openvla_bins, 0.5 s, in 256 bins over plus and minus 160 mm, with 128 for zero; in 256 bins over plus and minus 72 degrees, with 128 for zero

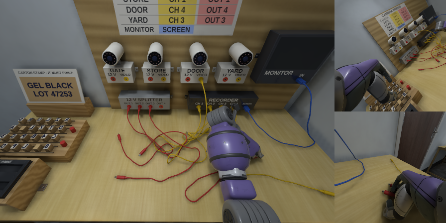R 329 159 584, 37 47 80, 60 53 -59, 13, tips 17 27 107, 18 68 108, 7 44 74, -10 40 66. L -460 78 348, 14 45 88, -35 86 -38, 17, tips 15 -24 124, 16 -69 125, 6 -43 74, -10 -40 66. Base. Head 0 43. Camera 514, 0 -74 -68

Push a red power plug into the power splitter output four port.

127 128 129 128 128 128 35 128 128 128 128 128 128 128 128 128 128 128 128 128 128 128 128 128 128 45 128 128 128 128 128 128 128 128 128 128 128 128 128 128 128 128 128
